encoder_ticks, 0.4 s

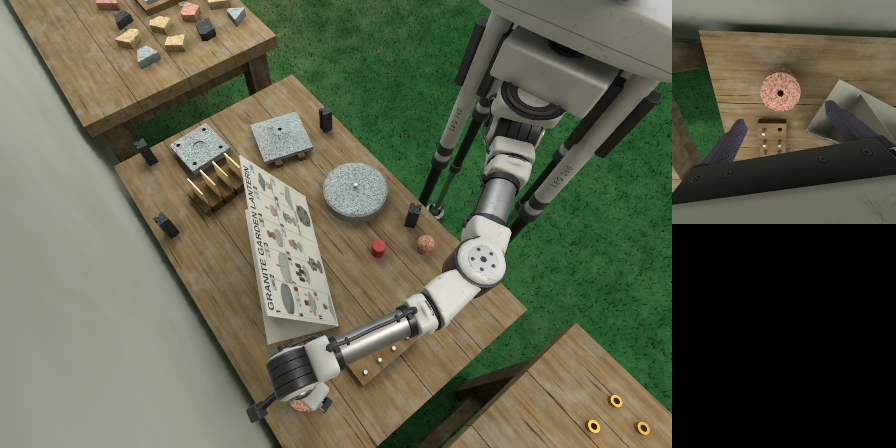R joints -20 91 85 47 -89 -94 -28, 923 -51 195, -1 -2 -100, 1 -100 2, 110. Torso joints 626. Base. Camera 937 48 1042, -36 -29 -89, -62 79 0
1823,3082,3020,2588,1039,980,1729,110,626,0,0,2048

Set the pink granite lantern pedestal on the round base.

1833,3023,3029,2569,1080,1031,1740,110,626,0,0,2048
